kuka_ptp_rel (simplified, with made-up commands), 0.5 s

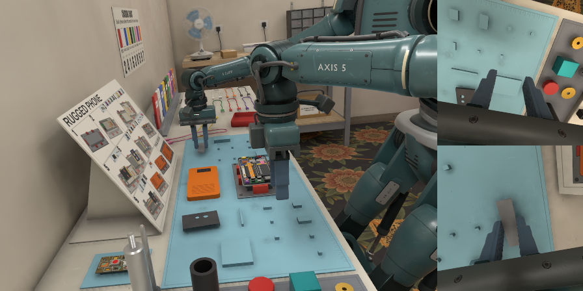R joints 61 32 -66 69 -116 88 -55, 554 -233 25, 0 0 -100, 100 -5 0, 21. L joints 72 65 -78 116 81 -89 50, 401 284 124, 0 0 -100, 0 100 0, 40. Torso joints 369. Base. Camera 497 817 408, 0 -94 -35, -100 3 -9

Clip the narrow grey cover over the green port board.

R: PTP_REL {A1 1.76, A2 -2.18, A3 -1.96, A4 13.44, A5 1.29, A6 5.57, A7 -10.67}
R: GRIP(18.6)
L: PTP_REL {A1 -0.16, A2 -0.04, A3 -0.10, A4 -0.03, A5 -0.18, A6 0.17, A7 0.03}
SET_torso({t1 1.6})
